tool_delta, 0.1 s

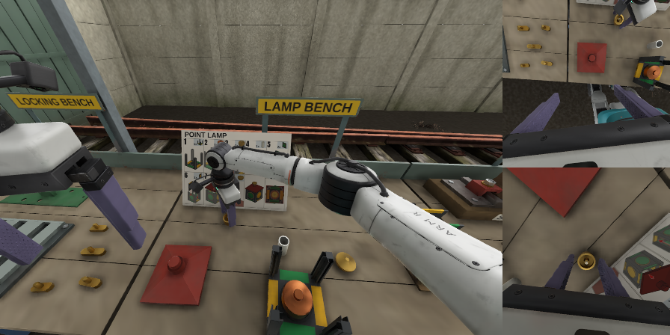R -83 507 376, 0 100 -1, -50 1 86, 57. L -233 226 120, 0 100 0, 99 0 15, 128. Base. Head -9 37. Camera 541, 0 61 80, 100 0 0

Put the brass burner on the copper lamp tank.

R500501513499499500474 L500500500 E500500
